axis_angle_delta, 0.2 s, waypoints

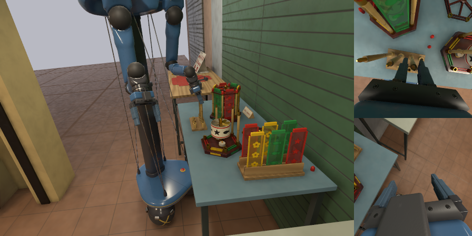R 424 -426 1097, 44 -27 -85, -18 -96 22, 94. L 288 180 954, 23 21 -95, 67 -74 0, 28. Base. Camera 1017 -905 1447, -60 68 -42, 77 63 -9

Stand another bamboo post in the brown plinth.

right position: 0.0 0.0 0.0
left position: 0.1 0.1 -0.4; rotation: 0.01 -0.89 -0.45 0.1; gripper: 0.0
base: 0.0 0.0 0.0
